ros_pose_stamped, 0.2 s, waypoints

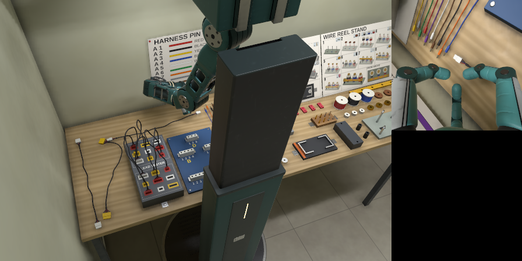R 415 -35 830, 1 -50 -87, -1 87 -50, 26, tips 0 -22 136, 18 11 137, -18 11 136. Base. Camera -630 386 1924, 61 -26 -75, -38 -93 2
pose: {position: {x: 0.4153, y: -0.0352, z: 0.8304}, orientation: {x: -0.007, y: 0.966, z: -0.259, w: 0.003}}
gripper: {position: 0.0261}
thumb: {thumb_x: 0.0000, thumb_y: -0.0216, thumb_z: 0.1362}
index: {index_x: 0.0182, index_y: 0.0105, index_z: 0.1365}
middle: {middle_x: -0.0185, middle_y: 0.0107, middle_z: 0.1361}
base: {forward: 0.0000, left: 0.0000, turn_left: 0.000}

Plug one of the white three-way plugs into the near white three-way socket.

pose: {position: {x: 0.4078, y: -0.0537, z: 0.8104}, orientation: {x: -0.008, y: 0.966, z: -0.259, w: 0.003}}
gripper: {position: 0.0259}
thumb: {thumb_x: 0.0000, thumb_y: -0.0219, thumb_z: 0.1360}
index: {index_x: 0.0182, index_y: 0.0104, index_z: 0.1366}
middle: {middle_x: -0.0187, middle_y: 0.0107, middle_z: 0.1363}
